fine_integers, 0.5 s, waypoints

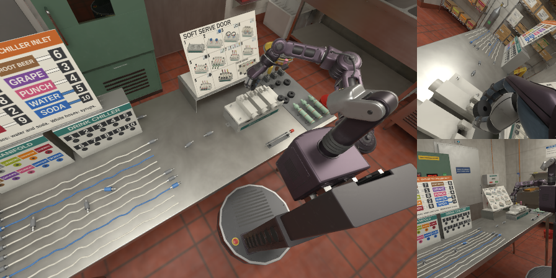R 507 1 1016, -1 -1 -100, -15 99 0, 24, tips 12 20 105, 20 56 105, 5 57 106, -8 35 47, -18 35 43. Base. Camera -108 435 1703, 48 -18 -86, -29 -96 4
50668,119,101608,2313,-31267,86,2443,1180,1950,10453,1965,5643,10527,527,5662,10574,-814,3543,4712,-1831,3493,4299,0,0,0

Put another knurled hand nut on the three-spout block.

50108,9565,98286,5256,-30974,47,990,1275,3546,10056,1864,4909,10335,502,4785,10274,-825,3472,4760,-1774,3402,4393,18,-56,-2
